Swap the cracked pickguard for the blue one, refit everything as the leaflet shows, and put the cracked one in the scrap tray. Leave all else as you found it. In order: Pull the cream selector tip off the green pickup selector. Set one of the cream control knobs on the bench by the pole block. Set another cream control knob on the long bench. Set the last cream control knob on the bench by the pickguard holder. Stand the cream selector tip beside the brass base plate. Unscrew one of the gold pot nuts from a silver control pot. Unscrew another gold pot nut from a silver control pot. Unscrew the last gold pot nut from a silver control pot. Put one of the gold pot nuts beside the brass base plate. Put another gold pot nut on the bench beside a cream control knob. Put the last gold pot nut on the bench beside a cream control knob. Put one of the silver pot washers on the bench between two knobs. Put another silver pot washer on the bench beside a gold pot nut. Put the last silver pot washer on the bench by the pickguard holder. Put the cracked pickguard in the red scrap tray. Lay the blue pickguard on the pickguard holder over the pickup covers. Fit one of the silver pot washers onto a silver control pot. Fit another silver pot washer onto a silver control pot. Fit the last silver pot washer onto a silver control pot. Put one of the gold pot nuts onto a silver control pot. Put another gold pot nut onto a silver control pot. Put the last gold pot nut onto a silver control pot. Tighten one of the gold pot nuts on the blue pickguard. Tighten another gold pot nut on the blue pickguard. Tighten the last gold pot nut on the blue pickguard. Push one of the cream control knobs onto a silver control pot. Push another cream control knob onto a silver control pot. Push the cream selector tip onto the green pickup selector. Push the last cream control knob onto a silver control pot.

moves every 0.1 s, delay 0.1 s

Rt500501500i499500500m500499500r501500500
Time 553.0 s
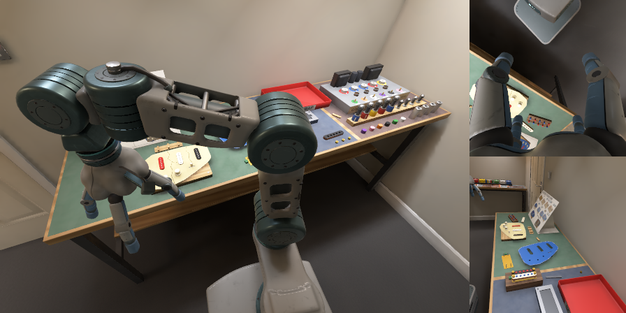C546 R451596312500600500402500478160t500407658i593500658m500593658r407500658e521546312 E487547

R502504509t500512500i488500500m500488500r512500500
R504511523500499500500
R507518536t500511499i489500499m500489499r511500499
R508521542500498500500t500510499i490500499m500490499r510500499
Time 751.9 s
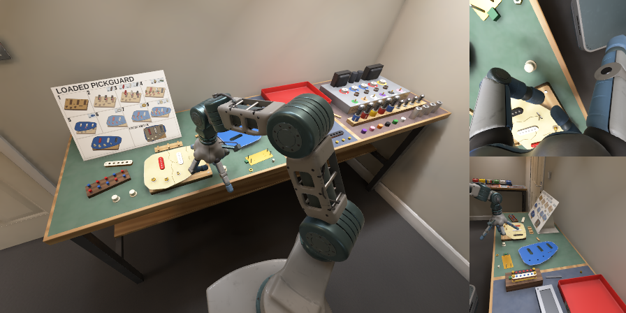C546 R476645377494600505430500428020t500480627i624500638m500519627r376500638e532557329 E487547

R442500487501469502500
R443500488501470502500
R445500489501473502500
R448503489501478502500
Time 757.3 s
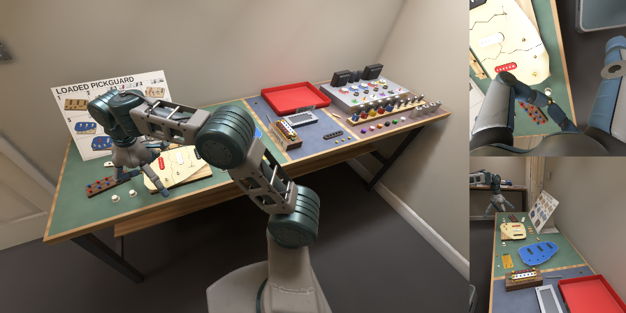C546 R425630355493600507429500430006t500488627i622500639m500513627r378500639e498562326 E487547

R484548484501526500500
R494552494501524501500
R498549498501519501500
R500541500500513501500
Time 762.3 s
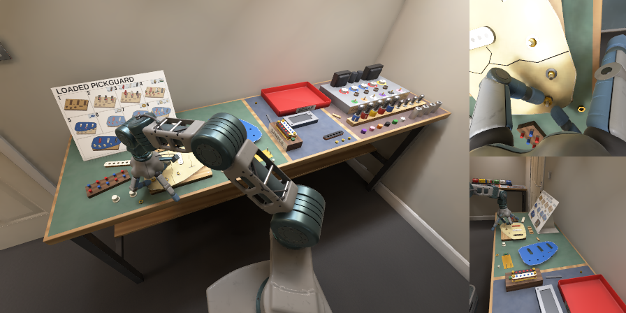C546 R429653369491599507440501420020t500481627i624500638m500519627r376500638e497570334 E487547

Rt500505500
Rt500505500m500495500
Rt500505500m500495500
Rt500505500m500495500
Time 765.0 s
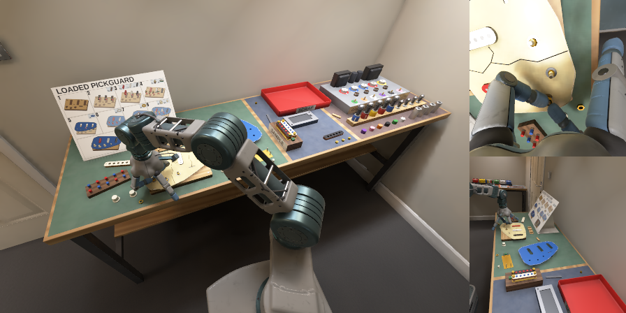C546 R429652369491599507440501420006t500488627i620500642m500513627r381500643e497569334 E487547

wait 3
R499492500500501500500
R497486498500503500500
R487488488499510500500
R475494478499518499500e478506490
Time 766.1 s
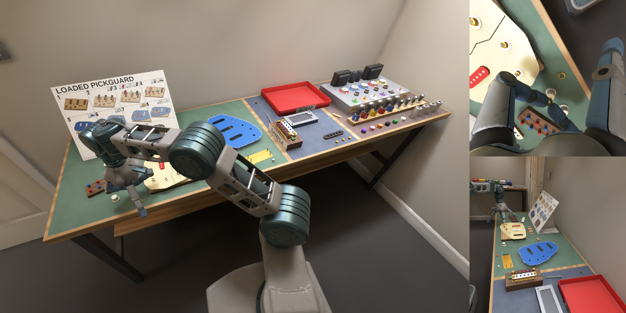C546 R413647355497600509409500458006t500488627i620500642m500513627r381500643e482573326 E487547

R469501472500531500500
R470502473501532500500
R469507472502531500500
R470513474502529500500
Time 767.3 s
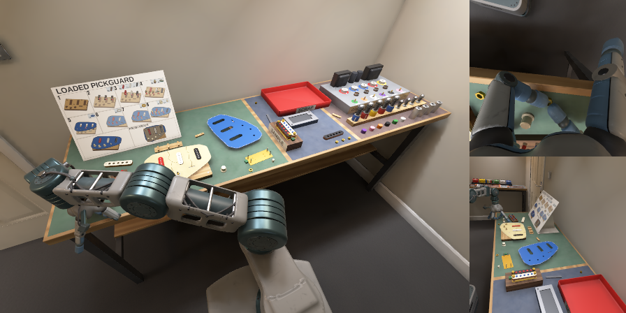C546 R394660338504599511406500533006t500488627i620500642m500513627r381500643e459589315 E487547

hold
Rt500502498i501500499m500497497r499500499
Rt500501499m500499499
Rt500499500i499500500m500501500r501500500
Rt500496500i499500500m500503500r501500500
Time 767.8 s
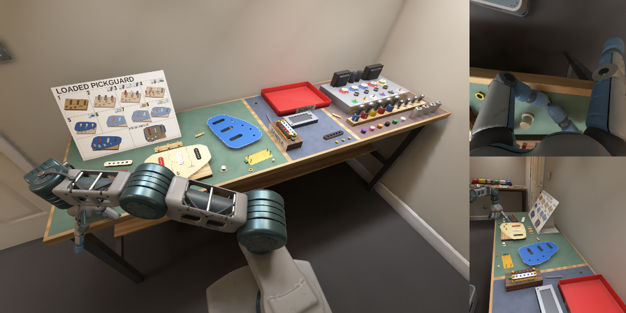C546 R394660338504599511406500533006t500488627i620500641m500513627r381500643e459589315 E487547

Rt500494500m500506500
Rt500493500i502500499m500506500r497500498
Rr495500496
Ri503500498
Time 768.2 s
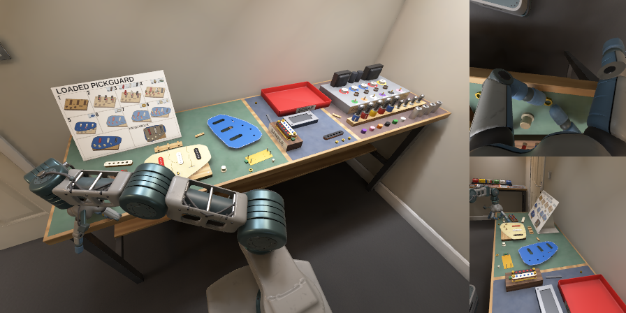C546 R394661338504599511406500533019t500481627i621500641m500519627r379500641e459589315 E487547

Ri503500498r497500497
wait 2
R500499500i501500499r499500499
R500498500
R500491500500499500500
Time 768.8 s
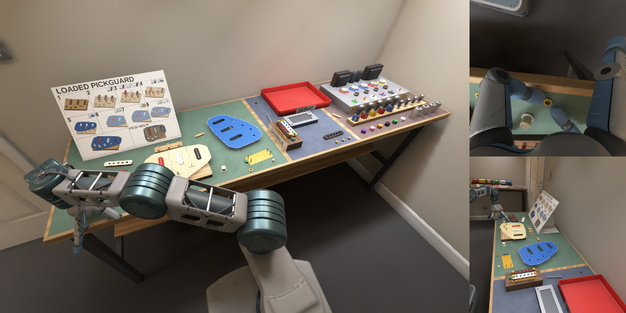C546 R394660338504599511406500533020t500480627i624500639m500520627r376500639e459589315 E487547

R502482501500497500500
R509474507499488499500
R517471516497478498500
R526480524496470498500
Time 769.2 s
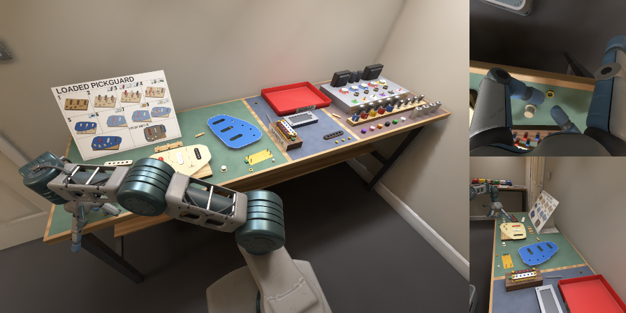C546 R396652340503599510402501520020t500480627i624500638m500520627r376500638e463580317 E487547

R533492529496466499500
R535498530497465499500
R534498530497465499500
R533499530497465499500
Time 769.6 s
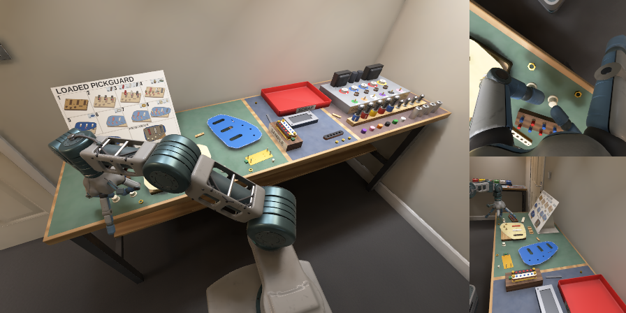C546 R410648352501600507405503470020t500480627i624500638m500520627r376500638e478574326 E487547

R535499531497466499500e531495520
R536500531497469500500
R534502529497473500500
R522509519498484500500
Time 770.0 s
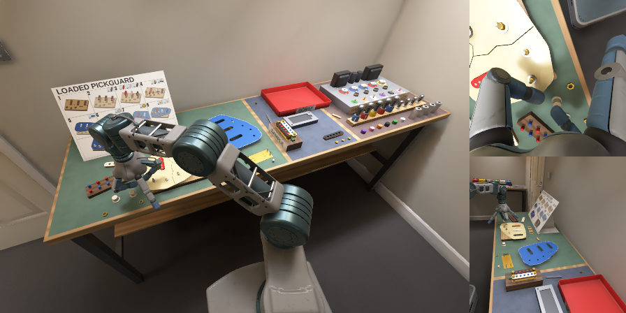C546 R425649365499600502431501428020t500480627i624500638m500520627r376500638e492572335 E487547

R508515508500494500500
R501515501
R501511500
R501506501
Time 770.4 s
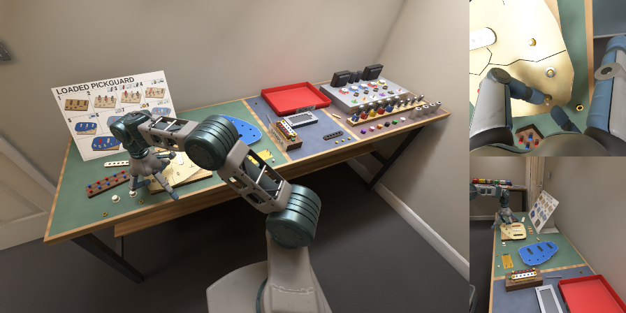C546 R429654369499600502439501421020t500480627i624500638m500520627r376500638e493573336 E487547

hold
hold
hold
Rt500505501m500495501
hold
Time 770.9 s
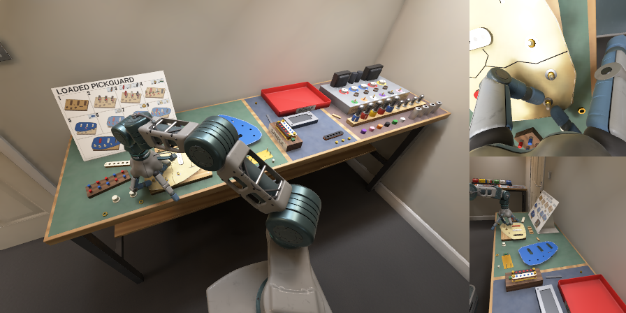C546 R429655369499600502438501421019t500481627i624500638m500519627r376500638e493574336 E487547

Rt500505500
Rt500505500m500495500
Rt500505500m500495500
Rt500505500m500499500
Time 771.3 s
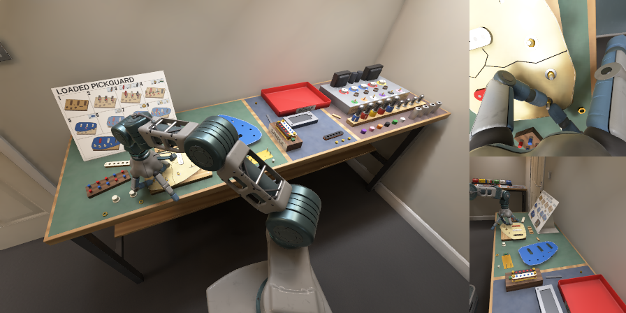C546 R429655369499600502438501421007t500487628i624500638m500513628r376500638e493574336 E487547

Rt500501499m500499499
Rt500502497i499500501m500496496r501500501
Rt500503496i495500504m500493494r505500504
Rt500503496i493500506m500493494r507500506
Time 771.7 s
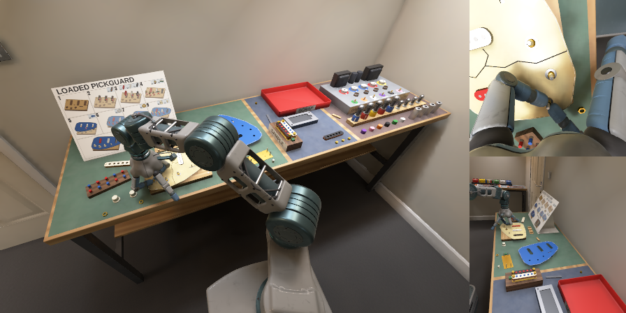C546 R429655369499600502438501421007t500488628i623500639m500514628r377500639e493574336 E487547

Rt500504496i493500506r507500506
Ri493500505r507500505
Ri493500505r507500505
Ri493500505r507500505
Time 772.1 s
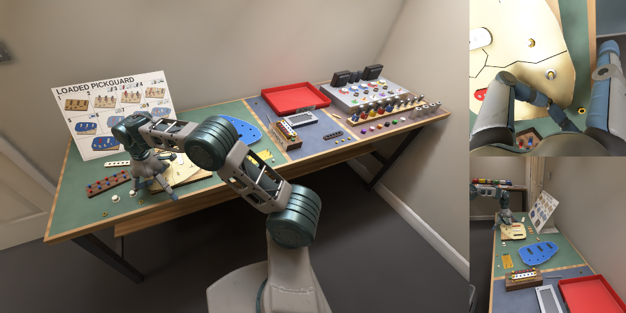C546 R429655369499600502438501421007t500488628i614500646m500514628r386500646e493574336 E487547

Ri493500505r507500505
Ri493500505r507500505
Rt500504497i502500498r498500498
Ri503500498r497500498
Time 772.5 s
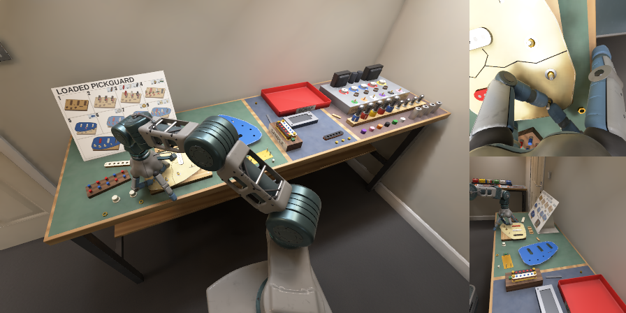C546 R429655369499600502438501421007t500488628i607500651m500514628r393500651e493574336 E487547

Ri503500498r497500498
Ri505500497r495500496
Rr496500497
Ri502500498
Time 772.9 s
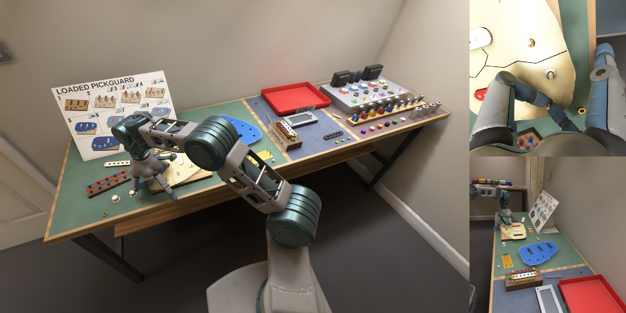C546 R429655369499600502438501421007t500487628i613500647m500514628r387500647e493574336 E487547

Ri502500498r495500496
hold
hold
hold
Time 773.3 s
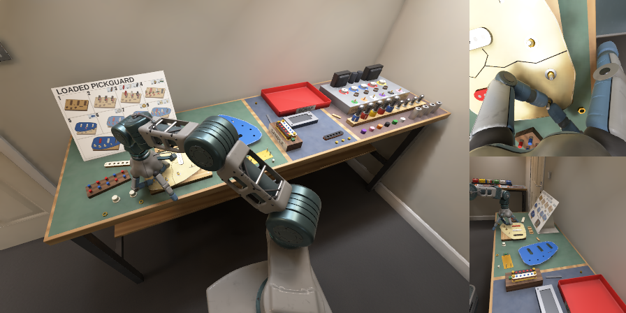C546 R429655369499600502438501421007t500487628i615500645m500514628r383500643e493574336 E487547

R500493500
R499484499500501500500
R497474496500506500500
R493468491501513500500
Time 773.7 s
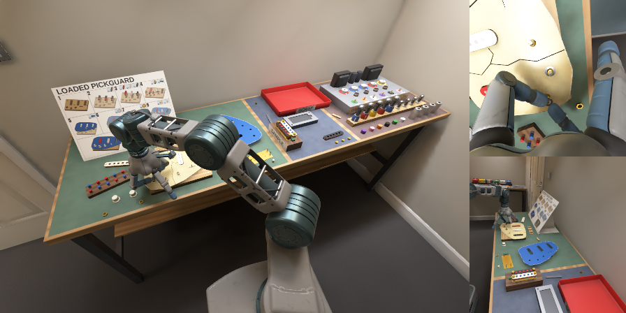C546 R429649368499600502435501424007t500487628i615500645m500514628r382500643e493571335 E487547

R482475478502523500500
R471487465503531500500
R466498460503534500500e472507476
R468505461503534501500e471511477
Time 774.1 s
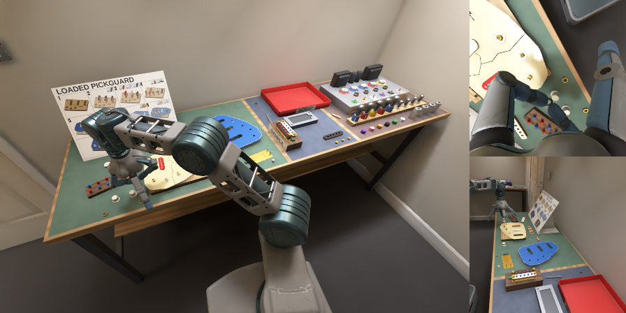C546 R418641356500600506410503457007t500487628i615500645m500514628r382500643e485570327 E487547

R472516465503534502500e473515480
R476527471504533502500e476520482
R486536483503528502500e483522491
R495538494502522502500e494521498
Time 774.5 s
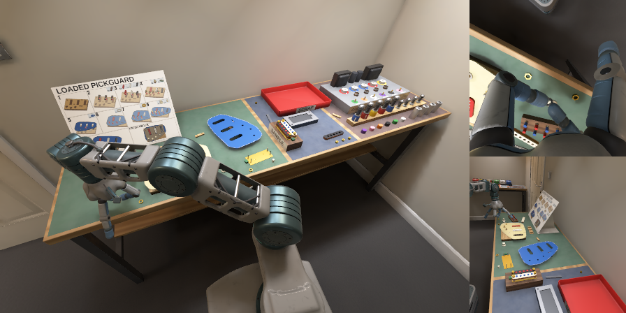C546 R408652344502599510400502504007t500488628i615500645m500514628r382500643e475578320 E487547

R500529500501513502500
R501519501
R500508500500500500500
hold
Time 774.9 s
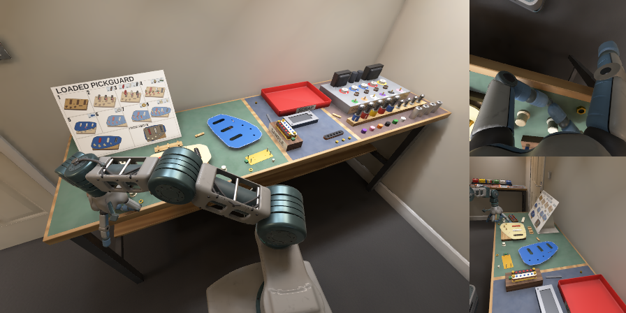C546 R408661343502599511401500516007t500487628i615500645m500514628r382500643e474582320 E487547

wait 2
Rt500502498i502500498m500497497r497500498
Rt500499500i501500500m500499500r501500500
Rt500498500i500500501m500502500r501500500
Rt500495500i499500501m500505500
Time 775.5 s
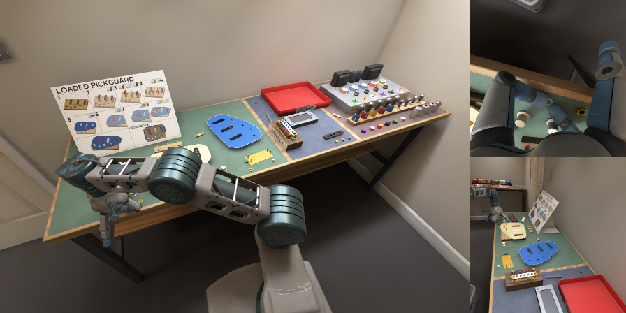C546 R408661343502599511401500516007t500487628i617500644m500513628r381500642e474582320 E487547

Rt500493500i501500499m500508500r499500499
Rt500493500i505500496m500506500r496500498
Rt500495500m500504500r495500497
Rt500497500i505500495m500502500r496500497
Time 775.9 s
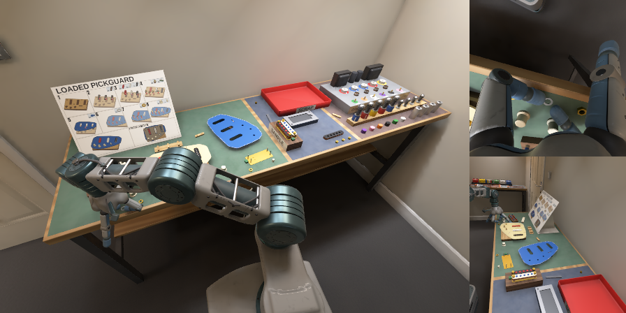C546 R408661343502599511401500516021t500480627i618500643m500520627r379500641e474582320 E487547

Rt500498500i504500496
Rr499500499
Rt500502498i501500499m500496497r501500500
Rt500506496i497500502m500492494r504500503
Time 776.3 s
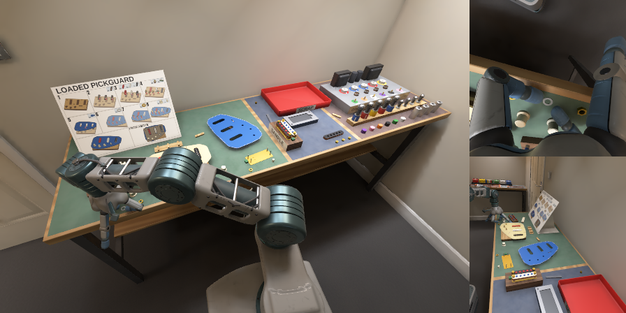C546 R408661343502599511401500516024t500478627i623500639m500521627r376500639e474582320 E487547

R500495500t500509493i494500505m500488490r507500506
R501486500500499500500t500507495i493500506m500490492r507500505
R507481505499491499500t500497504i504500497m500506505r496500497
R516482512498478498500
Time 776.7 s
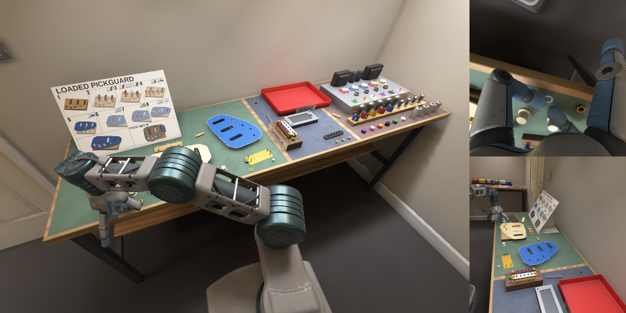C546 R408657344502599511401501513005t500486622i618500644m500510618r383500644e476579321 E487547

R523486519498469498500
R525490520497465498500
R524494518497465498500
R523496518497465498500e522492512
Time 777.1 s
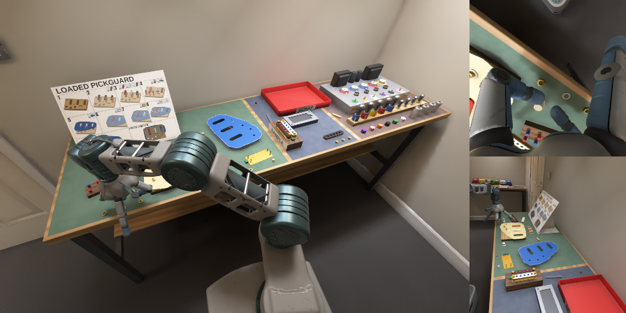C546 R418652351501600508406503467020t500480627i624500639m500520627r376500638e486573326 E487547

R523496518498465498500e519496511
R523496518498465498500
R523495518498464499500
R524495518498464499500
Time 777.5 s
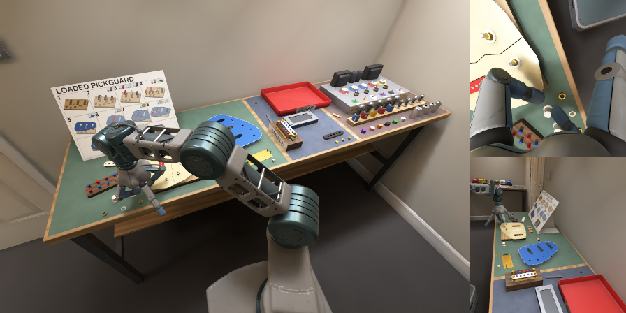C546 R428650359500600505436503423021t500480627i624500638m500520627r376500638e495570330 E487547

R526495520498465499500
R528495523498466500500
R524501519498474500500
R513510510499487500500
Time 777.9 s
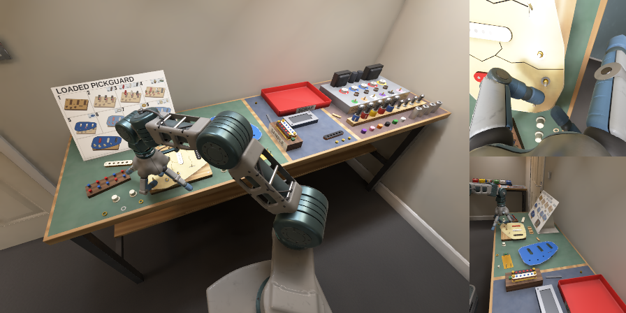C546 R439648368498600501482501402021t500480627i624500638m500520627r376500638e503568335 E487547

R504516503
R501514501
R500509500500500500500
hold
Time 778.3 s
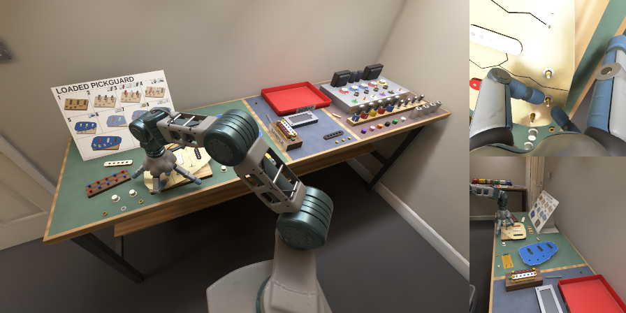C546 R441654369498600500489500401021t500480627i624500638m500520627r376500638e503569336 E487547

R500501499
hold
hold
Rt500505500m500495500
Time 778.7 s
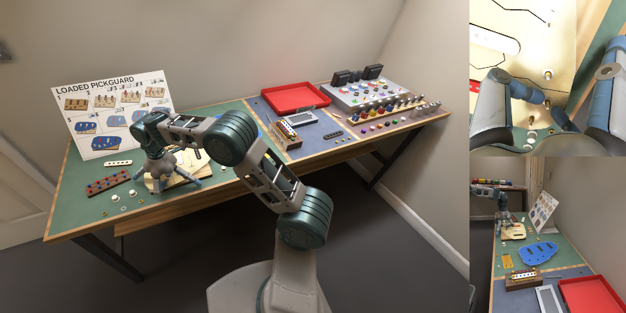C546 R441655369498600500489500401021t500480627i624500638m500520627r376500638e503569336 E487547

hold
Rt500505500
Rt500505500m500495500
Rt500505500m500495500
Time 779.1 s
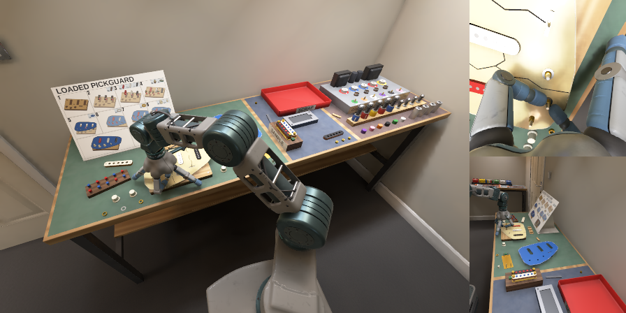C546 R441655369499600500489500401010t500486627i624500638m500515627r376500638e503569336 E487547

Rt500505500
Rt500500499m500499500
Rt500501498i499500501m500497497r501500501
R500501500t500503496i496500504m500495494r505500504
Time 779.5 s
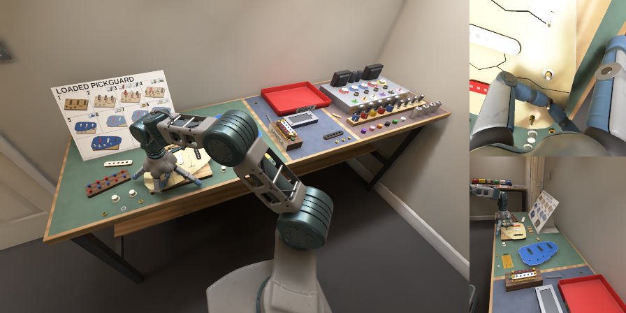C546 R441654369498600500489500401007t500488628i624500638m500514628r376500638e503569336 E487547

Ri493500506m500494494r507500506
Ri493500506r507500506
Ri493500506m500494495r507500505
Ri493500505r507500505
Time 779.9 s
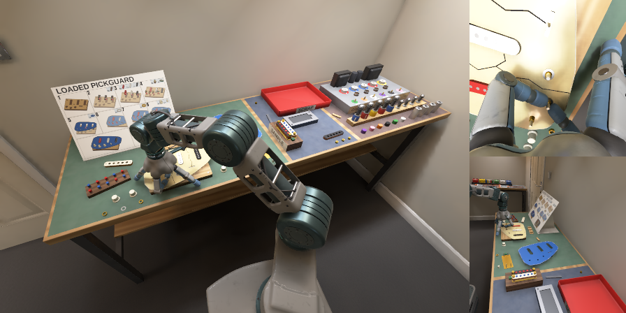C546 R441655369499600500489500401007t500488628i617500645m500514627r383500644e503569336 E487547

Ri493500505r507500505
Ri494500504r507500505
Ri502500498r495500496
Ri502500498r495500497
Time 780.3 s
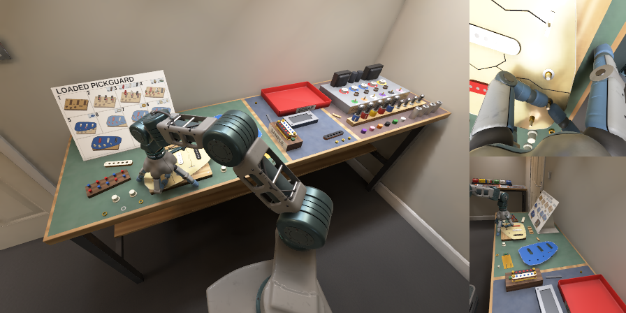C546 R441654369498600500489500401007t500488628i610500649m500514627r390500649e503569336 E487547

Ri503500498r495500497
Ri505500496r496500497
Ri505500496r498500498
Ri504500497
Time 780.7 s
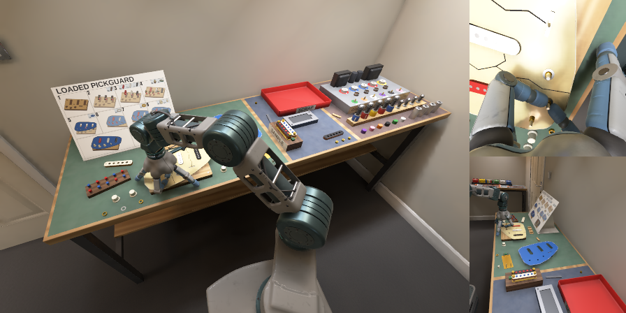C546 R441654369498600500489500401007t500488628i615500645m500514627r383500645e503569336 E487547

Ri505500496r498500498
hold
hold
hold
R500492500
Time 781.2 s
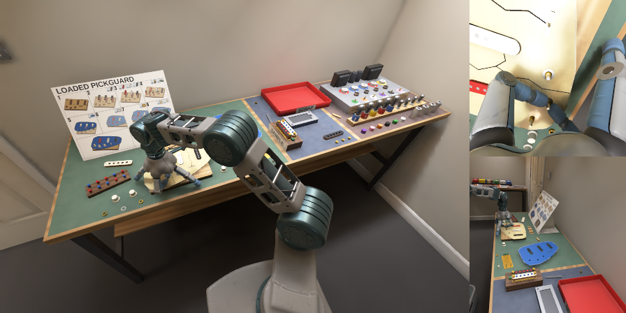C546 R441654369498600500489500401007t500488628i620500641m500514627r382500643e503569336 E487547

R501483500500501500500
R505473501500504500500
R513468503501507500500e515490495
R532476506501512501500
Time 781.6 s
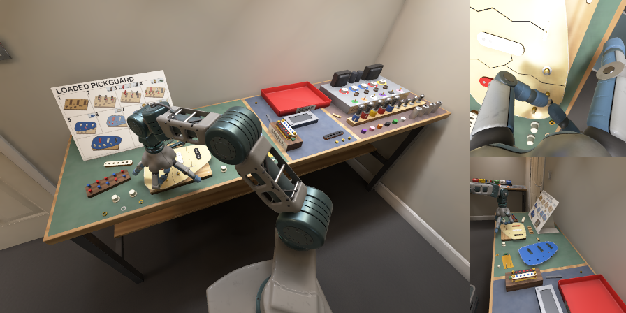C546 R444644370498600501484501401007t500488628i620500641m500514627r381500643e507565334 E487547

R549488508501516501500
R557495510501519501500
R558499510501521501500
R559500510501522501500
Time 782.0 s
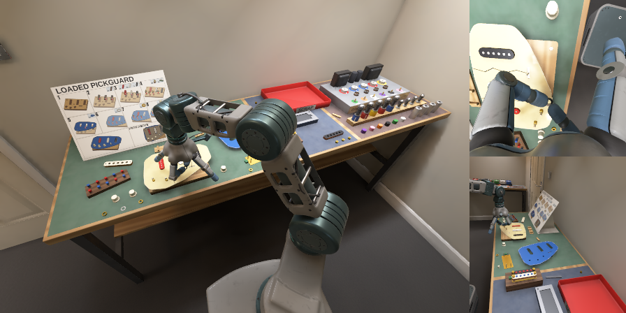C546 R467641373497600504457502410007t500488628i620500641m500514627r381500643e526558330 E487547

R559500511501522502500
R558500510501522502500
R557504510501521502500
R552515509501520502500
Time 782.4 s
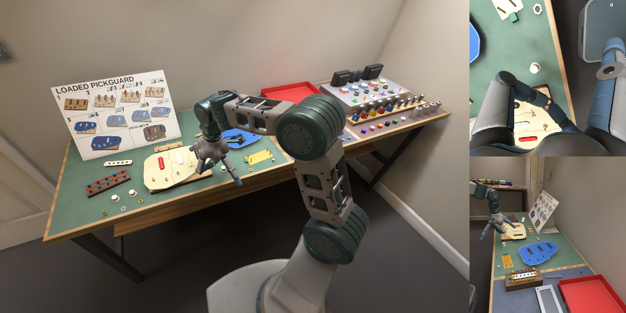C546 R492641378495600507430502429007t500488628i620500641m500514627r381500643e543553324 E487547

R544526508501519501500e521503496
R526535505501515501500e508508503
R510538502500511501500e497509508
R501531500500506501500e494508509
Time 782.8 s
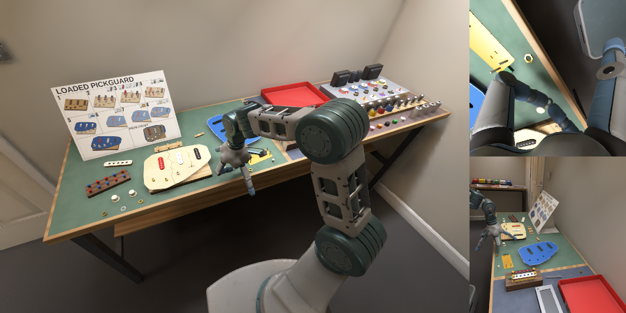C546 R505655380495599509415500447007t500488628i620500641m500514627r381500643e547555325 E487547

R500519500e496505506
R500508500e498502503
Re499501501
hold
